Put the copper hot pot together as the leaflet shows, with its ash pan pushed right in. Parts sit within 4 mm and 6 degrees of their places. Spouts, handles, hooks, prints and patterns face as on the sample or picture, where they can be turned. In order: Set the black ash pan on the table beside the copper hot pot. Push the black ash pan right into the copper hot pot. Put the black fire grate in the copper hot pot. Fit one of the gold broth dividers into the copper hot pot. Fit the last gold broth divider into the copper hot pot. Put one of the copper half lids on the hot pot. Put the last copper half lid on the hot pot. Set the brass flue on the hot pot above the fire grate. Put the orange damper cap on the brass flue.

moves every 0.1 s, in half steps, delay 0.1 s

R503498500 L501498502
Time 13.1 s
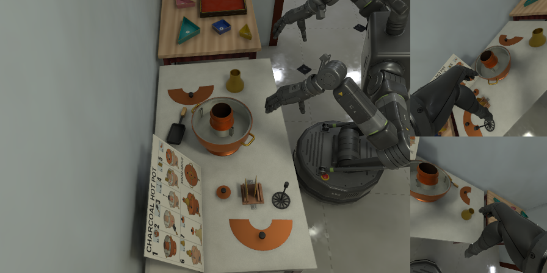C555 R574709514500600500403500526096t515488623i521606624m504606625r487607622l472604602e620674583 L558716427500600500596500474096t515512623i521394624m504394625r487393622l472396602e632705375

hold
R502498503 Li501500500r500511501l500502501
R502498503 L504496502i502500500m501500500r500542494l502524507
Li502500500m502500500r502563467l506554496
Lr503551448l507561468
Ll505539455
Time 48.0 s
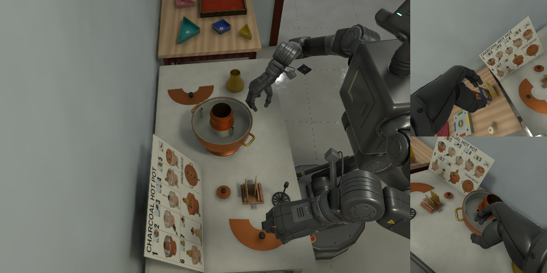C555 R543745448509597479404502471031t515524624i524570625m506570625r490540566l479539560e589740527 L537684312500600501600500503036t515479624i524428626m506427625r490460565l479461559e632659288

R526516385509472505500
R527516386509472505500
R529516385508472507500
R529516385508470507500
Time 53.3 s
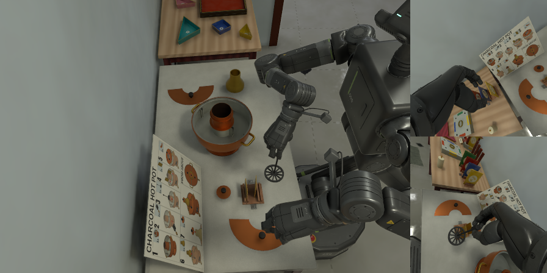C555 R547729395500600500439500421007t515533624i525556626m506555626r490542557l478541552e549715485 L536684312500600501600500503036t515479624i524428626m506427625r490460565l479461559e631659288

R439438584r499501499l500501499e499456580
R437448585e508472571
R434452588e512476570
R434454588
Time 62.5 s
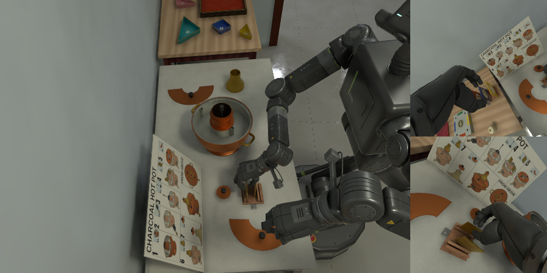C555 R524782385500600500400500495011t515534624i524560625m507560625r490540566l479539560e561738466 L537684312500600501600500503036t515479624i524428626m506427625r490460565l479461559e631659288

R501508502t500505500i500496500m500496500e496494498
Rt500504500i500496500m500495500
Rt500504500i500496500
Rt500499500i500496500
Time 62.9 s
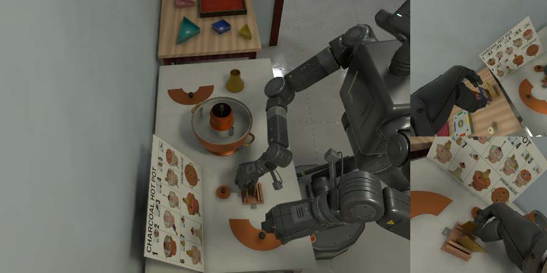C555 R524784385500600500400500495001t515539625i524555625m507555625r490540566l479539560e561737466 L537684312500600501600500503036t515479624i524428626m506427625r490460565l479461559e631659288

Rt500505498i499499499m500499499r500500499l500500499
R501496502t501511496i499498498m499497498r500500497l500500498
R501486502t502517494i499496498m499495497l501500497
R498474501i499494498m499494497r500500497e486480498
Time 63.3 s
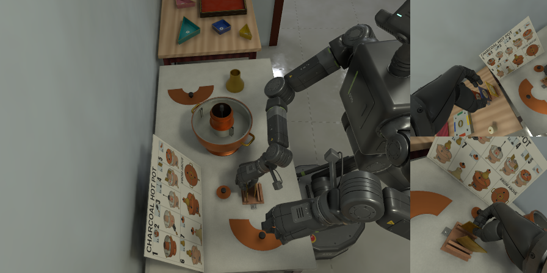C555 R524783385500600500400500495000t515541624i524555625m506555625r490540564l478539558e561737466 L536684312500600501600500503036t515479624i524428626m506427625r490460565l479461559e631659288

R498462501t501513495r500500497l501501497e474464500
R497454505r500500497e471456502
R485456517r500500497l501501498e476464511
R471458528500498500500r500500497l500500498e480470523
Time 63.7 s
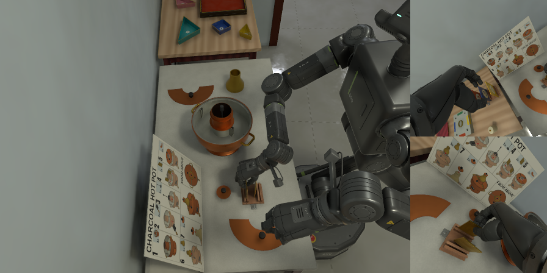C555 R523776386500600500400500495000t515541624i524555625m506555625r490540561l479540555e556729468 L536684312500600501600500503036t515479624i524428626m506427625r490460565l479461559e631659288

R454452544500494500500e478470540
R440438553500488500500r500501497l500500498e477462551
R430428560500486500500e478456559
R429424559499484498500e479452555
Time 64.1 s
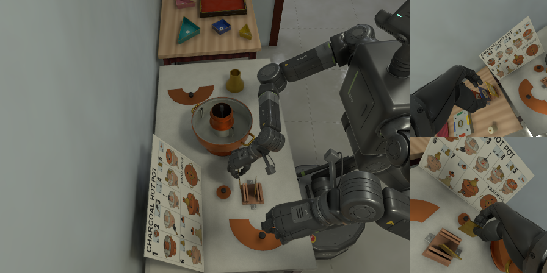C555 R513766395500600500401500489000t515541624i524555625m506555625r490541558l479540553e551722478 L536684312500600501600500503036t515479624i524428626m506427625r490460565l479461559e631659288

R429422559500484500500r500501498l500501499e483450552
R428422557500484500500e488454546
R430422560498484501500e492464542
R433426566500482500500i498493497m500493496r499502499l500501499
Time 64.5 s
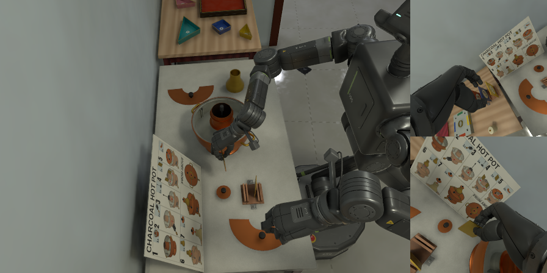C555 R498750406501600500402500478000t515541624i524555625m506555625r490542556l478541552e549713488 L536684312500600501600500503036t515479624i524428626m506427625r490460565l479461559e631659288

R434432575500480500500
R436438584498480501500
R444452593498478501500
R453462601500476500500
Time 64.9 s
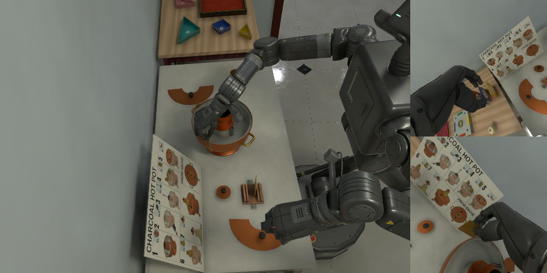C555 R485738422501600499406500465000t515541624i523555625m507554625r489543556l478542551e549707498 L536684312500600501600500503036t515479624i524428626m506427625r490460565l479461559e631659288

R459472609501476502500
R467484613500478503500
R478498614500480500500
R489506611500480500500e529500559
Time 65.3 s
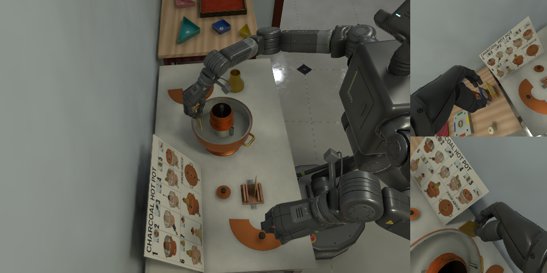C555 R476734447500600499414500448000t515541624i523555625m507554625r489543556l478542551e553705511 L536684312500600501600500503036t515479624i524428626m506427625r490460565l479461559e632659288

R499510592500480500500e528500552
R510514574500482500500
R519518556500478500500
R524520547500474500500
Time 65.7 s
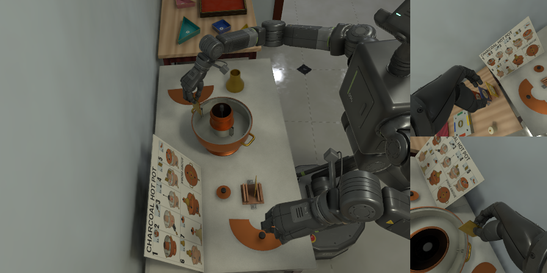C555 R477737463500600499423500437000t515541624i523555625m507554625r489543556l478542551e559706520 L536684312500600501600500503036t515479624i524428626m506427625r490460565l479461559e632659288

R530522538500474500500
R532524531500476500500
R526518520500482500500
R519510511500490500500
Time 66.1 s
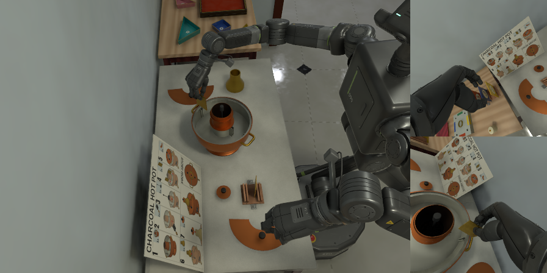C555 R482742469500600499433500425000t515541624i523555625m507554625r489543556l478542551e564709525 L536684312500600501600500503036t515479624i524428626m506427625r490460565l479461559e632659288

R511504504500494500500
hold
hold
hold
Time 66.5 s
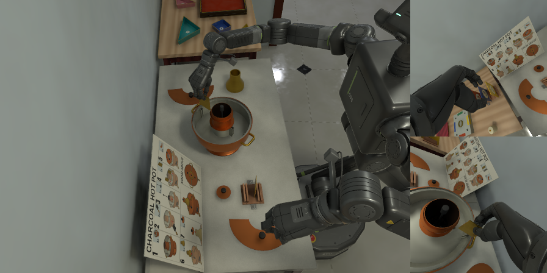C555 R484743470500600499436500423000t515541624i523555625m507554625r489543556l478542551e564710526 L536684312500600501600500503036t515479624i524428626m506427625r490460565l479461559e632659288

hold
hold
hold
hold
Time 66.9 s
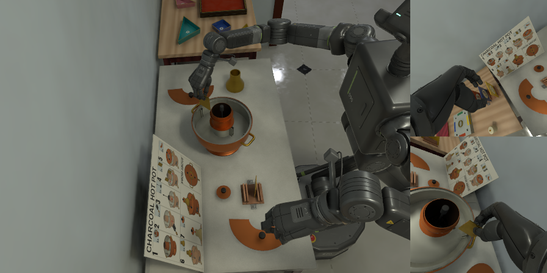C555 R484743470500600499436500423000t515541624i523555625m507554625r489543556l478542551e564710526 L536684312500600501600500503036t515479624i524428626m506427625r490460565l479461559e632659288

R507504499498500501500
R509512498497498502500
R510520497496496501500
R509522498496496501500
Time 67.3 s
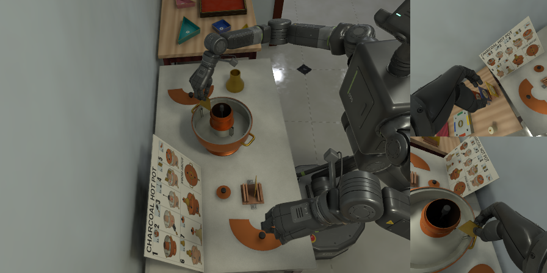C555 R485745469499600498437498422000t515541624i523555625m507554625r489543556l478542551e565712527 L536684312500600501600500503036t515479624i524428626m506427625r490460565l479461559e632659288

R506522501
R504522502
R501520502
R500524500
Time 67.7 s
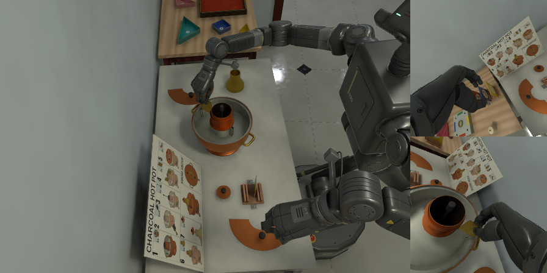C555 R486750469499600497438497422000t515541624i523555625m507554625r489543556l478542551e567714527 L536684312500600501600500503036t515479624i524428626m506427625r490460565l479461559e632659288

R501534502
R503542500
R501540502
R501536502
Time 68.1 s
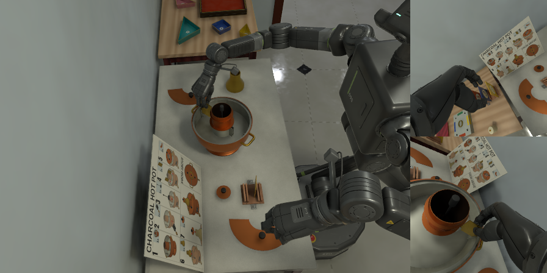C555 R486759469499600497438497422000t515541624i523555625m507554625r489543556l478542551e568718526 L536684312500600501600500503036t515479624i524428626m506427625r490460565l479461559e632659288

R501526502
R503518500
R501512502
R501510502
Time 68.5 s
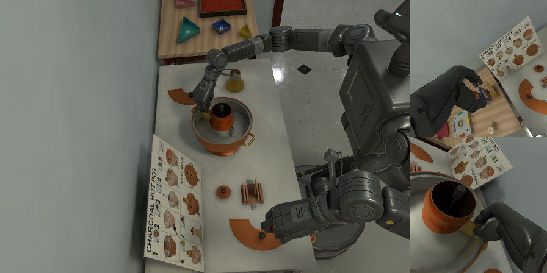C555 R486763469499600497438497422000t515541624i523555625m507554625r489543556l478542551e568720525 L536684312500600501600500503036t515479624i524428626m506427625r490460565l479461559e632659288

Re500496503
hold
hold
hold
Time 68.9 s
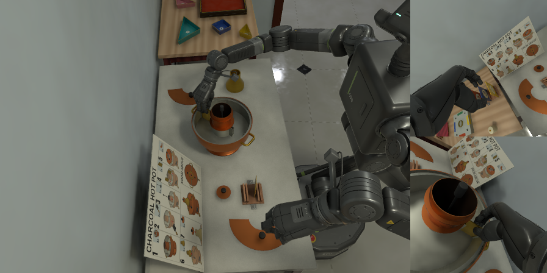C555 R486764469499600497438497422000t515541624i523555625m506554625r489543556l478542551e568719526 L536684312500600501600500503036t515479624i524428626m506427625r490460565l479461559e632659288

Rt500510497i499496499m499496498
R501498502t500503499i500499499m500498499
Rt500499500i500501500m500501500
Rt500499500i500501500
Rt500498500i500502500m500502500
R501496502t500498500i500502500m500502500
R501486502t500493500i500506500m500506500r500499501l500499501
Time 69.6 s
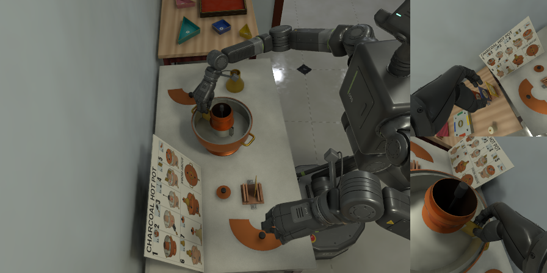C555 R486764469499600497438497422004t515538624i523558625m507557625r489543556l478542551e568719526 L536684312500600501600500503036t515479624i524428626m506427625r490460565l479461559e632659288

R501472502t500496500i500502500m500503500r500499502
R500450500500504503500t500492500i500507500m500507500r500498506l501498505
R502432499502510503500t500494500r500499504l501499504
R504414489505520506500r500498507l501499506
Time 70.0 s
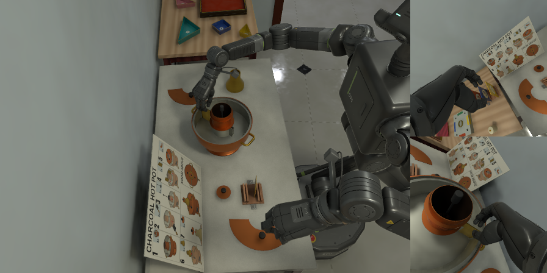C555 R486755469498600497436496423018t515531624i523564625m507564625r490541560l478540555e568716527 L536684312500600501600500503036t515479624i524428626m506427625r490460565l479461559e632659288

R510408474508526507500
R514422453508530507500r500499504l501499504
R517444438509530505500
R521472417509530505500r500500501
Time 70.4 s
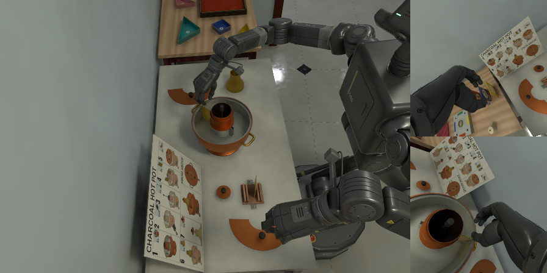C555 R488740460493600504422497438021t515529624i523565625m507565625r490540565l479539559e564710526 L537684312500600501600500503036t515479624i524428626m506427625r490460565l479461559e632659288

R523492403509530505500
R526512395509528505500e457506430
R528524396508524504500e459510423
R530532397508522504500e463516415
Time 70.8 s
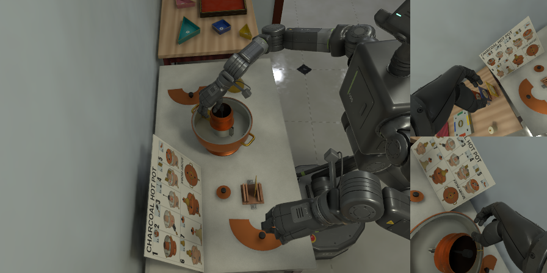C555 R493742437491599513411498455022t515529624i523565625m507565625r490540566l479539560e556711513 L536684312500600501600500503036t515479624i524428626m506427625r490460565l479461559e632659288

R533536400507522502500e468520408
R538536403507522502500
R544538404508522504500
R550538409510522503500
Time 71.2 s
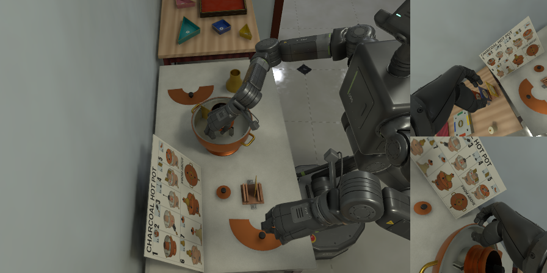C555 R501750417492598520405498470022t515529624i523565625m507565625r490540566l479539560e550715493 L536684312500600501600500503036t515479624i524428626m506427625r490460565l479461559e631659288

R558538413510524503500
R566538419510526503500
R574538423508526501500e510514393
R579536432508524501500e507494403
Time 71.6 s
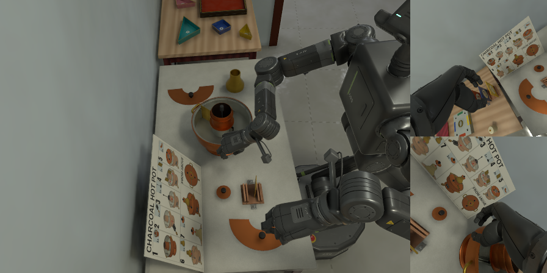C555 R513757402495596527401499486022t515529624i523565625m507565625r490540566l479539560e550720471 L536684312500600501600500503036t515479624i524428626m506427625r490460565l479461559e631659288

R582538440507522499500e505478409
R580544447509522498500e513486413
R570548453509522498500e525508416
R554550465507520499500e532524428
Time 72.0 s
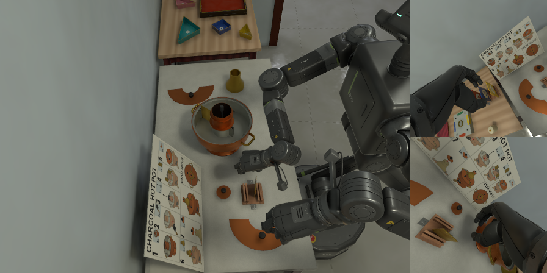C555 R529766390500594533400499502022t515529624i523565625m507565625r490540566l479539560e553718453 L537684312500600501600500503036t515479624i524428626m506427625r490460565l479461559e631659288

R534546478507518499500
R515534490504514499500
R506524498503508498500
R501510502502504499500
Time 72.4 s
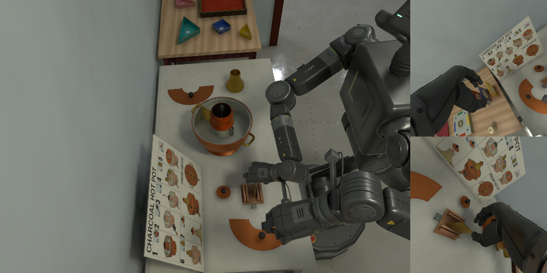C555 R534774387504593537401500512022t515529624i523565625m507565625r490540566l479539560e558722446 L537684312500600501600500503036t515479624i524428626m506427625r490460565l479461559e631659288

R501502502
hold
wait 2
R500510503
R498522504
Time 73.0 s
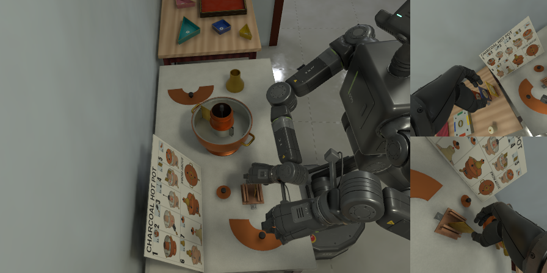C555 R534775387505593537401500512022t515529624i523565625m507565625r490540566l479539560e558723445 L537684312500600501600500503036t515479624i524428626m506427625r490460565l479461559e631659288

R498532504498498501500
R500534503t500503500i500499500m500498500
R501532502t500505500i500497500m500496500
R501524502
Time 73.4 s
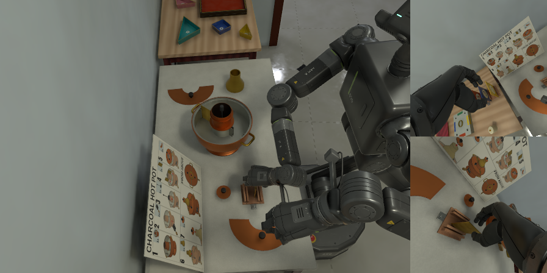C555 R533781387504593537401499511020t515530624i523565625m507564625r490540566l479539560e560726445 L537684312500600501600500503036t515479624i524428626m506427625r490460565l479461559e631659288

Rt500504500i500496500m500496500
R500502503t500504500i500496500m500496500
Rt500504500m500496500
Rt500504500i500496500m500496500
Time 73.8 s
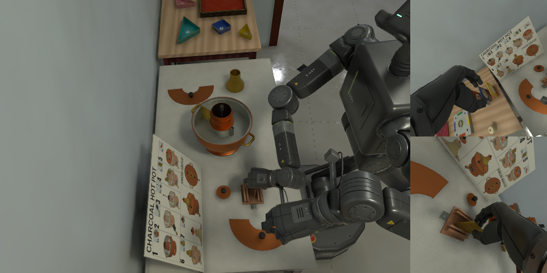C555 R534784387504593537401499511009t515535624i523560625m507559625r490540566l479539560e560727445 L537684312500600501600500503036t515479624i524428626m506427625r490460565l479461559e631659288

Rt500504500i500496500m500496500
Rt500504500i500496500m500496500
Rt500504500i500496500m500496500
Rt500499500i500496500m499500500
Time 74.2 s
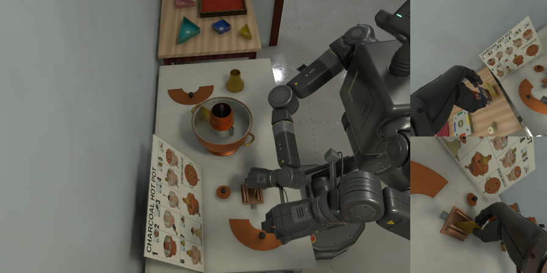C555 R534784387504593537401499511001t515539625i523556625m507555625r490540566l479539560e560727445 L537684312500600501600500503036t515479624i524428626m506427625r490460565l479461559e631659288

Rt500502500i500498500m500499500
R501496502t501508498i500499499m500497499l500501499
R501488502t501514495i499497498m500494497r500500497l500500498
R500476500t502517493i499495497m499493496l501500497
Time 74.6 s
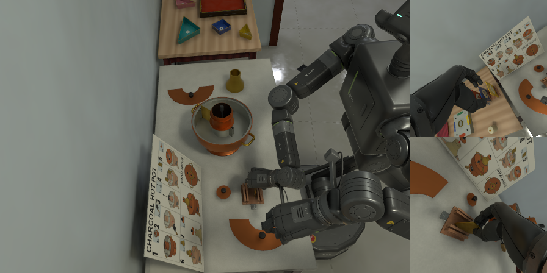C555 R534784387504593537401500511000t515540625i524555625m507554626r490540566l479539559e560727445 L537684312500600501600500503036t515479624i524428626m506427625r490460565l479461559e631659288

R498458501t501514494i498493497m499492496r500500497l501500497
R500442503500496500500t501514495r500500497e484470502
R501424504502486499500r500500497l501501497e474460513
R501410507500474500500i499493498r500500497e469454525
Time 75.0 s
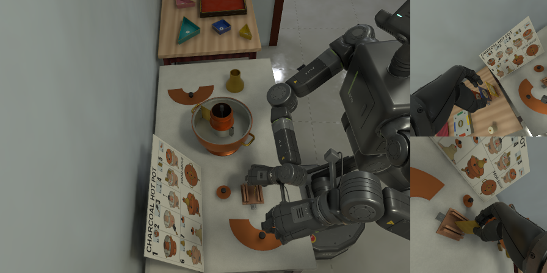C555 R533772387502593537400499507000t515541624i523555625m507554625r490540561l479539555e557721447 L537684312500600501600500503036t515479624i524428626m506427625r490460565l479461559e631659288

R500402516500466500500e464448539
R497402525500464500500r500501497l500500498e457428549
R494412538502462499500e459426558
R490422546502462499500e465428569
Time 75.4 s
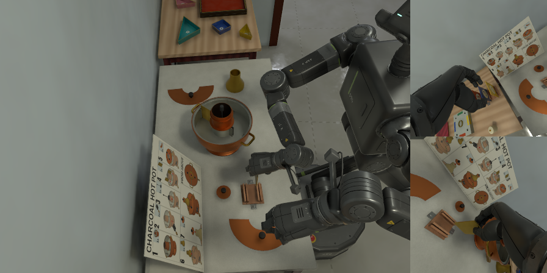C555 R533755390494593536401499485000t515541624i524555625m507554625r490540559l479540553e549709458 L537684312500600501600500503036t515479624i524428626m506427625r490460565l479461559e631659288

R489432557500462500500r500501498l500501499e472428584
R487444567500462500500e479440596
R484460576500462500500e490462610
R482470586499462498500r500502499l500501499e501474624
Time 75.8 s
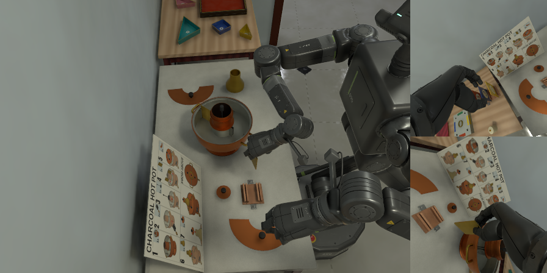C555 R530743402484593534409499459000t515541624i524555625m507554625r490541557l478541552e544697478 L536684312500600501600500503036t515479624i524428626m506427625r490460565l479461559e631659288

R477480597499464498500e515488638
R475492604502464499500e531506642
R475502604500466500500e545510640
R477510597500470500500e552504627
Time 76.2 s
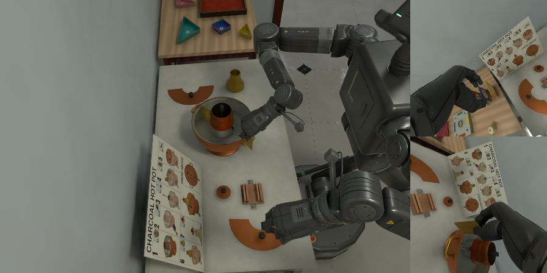C555 R524740425475593528425500434000t515541624i524555625m507554625r490543556l478542551e550696507 L536684312500600501600500503036t515479624i524428626m506427625r490460565l479461559e632659288

R481510582500476500500e550498598
R485508565500482500500
R490506546500486500500
R494502528500492500500
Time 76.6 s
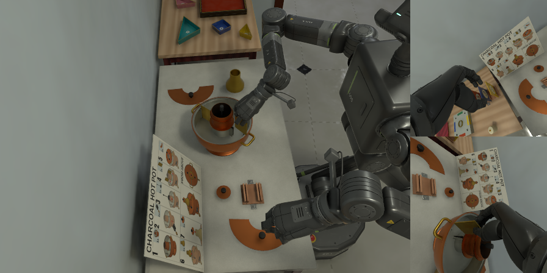C555 R521742437471593524434499425000t515541624i524555625m507554625r490543556l478542551e560696524 L536684312500600501600500503036t515479624i524428626m506427625r490460565l479461559e632659288

R497500512
hold
R500498503500500500500
hold
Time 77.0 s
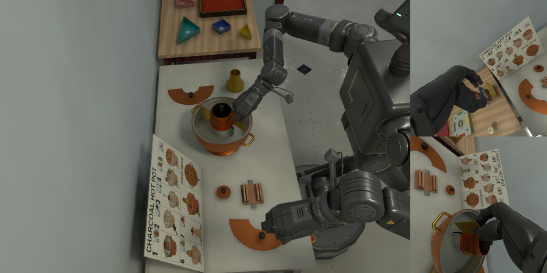C555 R520743440471593523436500423000t515541624i524555625m507554625r490543556l478542551e561696526 L536684312500600501600500503036t515479624i524428626m506427625r490460565l479461559e632659288

hold
R501498502
hold
R501504504498496501500
R499510506498494501500
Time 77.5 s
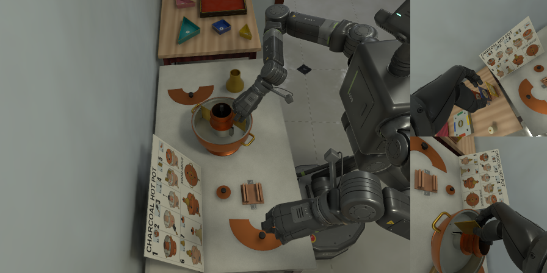C555 R520743440470593523437499422000t515541624i524555625m507554625r490543556l478542551e561696526 L536684312500600501600500503036t515479624i524428626m506427625r490460565l479461559e632659288

R499518508500490503500
R499520508498490504500
R501522507
R501522504
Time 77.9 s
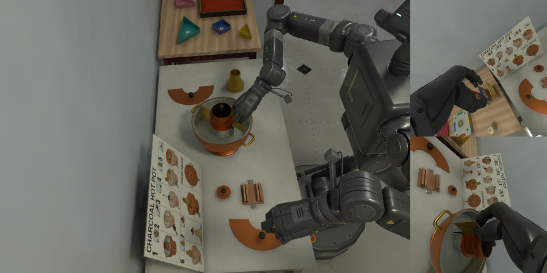C555 R520747441468592520442497419000t515541624i524555625m507554625r490543556l478542551e564699529 L536684312500600501600500503036t515479624i524428626m506427625r490460565l479461559e632659288

R500522500
R500526500
R501534502
R501542502
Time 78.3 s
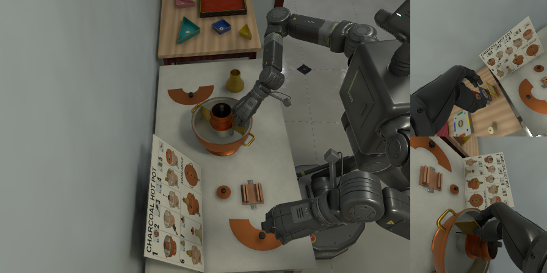C555 R520753441468592520442497419000t515541624i524555625m507554625r490543556l478542551e564702528 L536684312500600501600500503036t515479624i524428626m506427625r490460565l479461559e632659288

R501544502
R500538503
R500528503e502510499
R501520502
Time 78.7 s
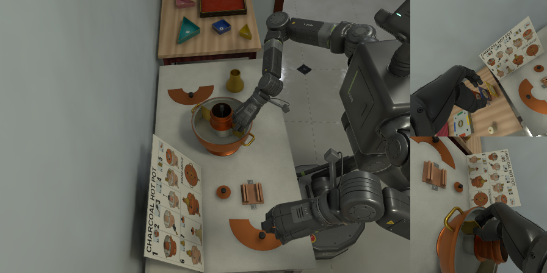C555 R520761441468592520442497419000t515541624i524555625m507554625r490543556l478542551e565707528 L536684312500600501600500503036t515479624i524428626m506427625r490460565l479461559e632659288

R501514502
R501512502
hold
hold
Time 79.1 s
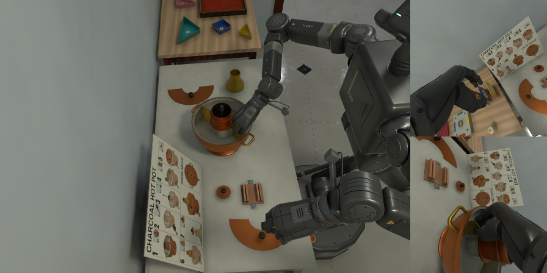C555 R520764441467592520442497419000t515541624i524555625m507554625r490543556l478542551e565708527 L537684312500600501600500503036t515479624i524428626m506427625r490460565l479461559e632659288

hold
Rt501507498i499497499m499496498
R500496503t500499500i500499500m500499500
Ri500501500m500501500
Rt500499500i500502500m500502500
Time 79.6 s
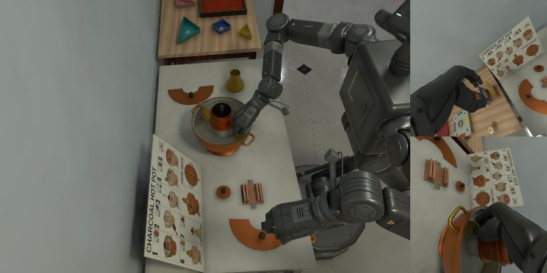C555 R520764441468592520442497419000t515539625i524555626m506554626r490543556l478542551e565708527 L537684312500600501600500503036t515479624i524428626m506427625r490460565l479461559e632659288

Rt500499500i500503500m500503500
R501496502t500498500i500503500m500503500
R501488502t500493500i500506500m500506500r500499504l500499503
R502476503i500504500
